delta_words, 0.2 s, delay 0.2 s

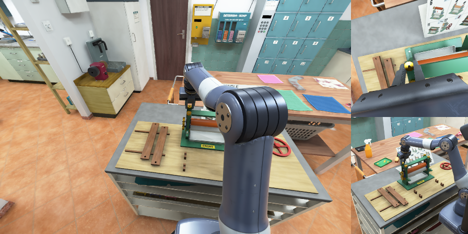R 76 432 581, 2 96 28, 100 0 -5, 23. Base. Camera 662, 0 66 75, 100 0 0

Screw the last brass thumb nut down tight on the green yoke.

R left 1 down 1 tipaway 0 open 15 B500500500
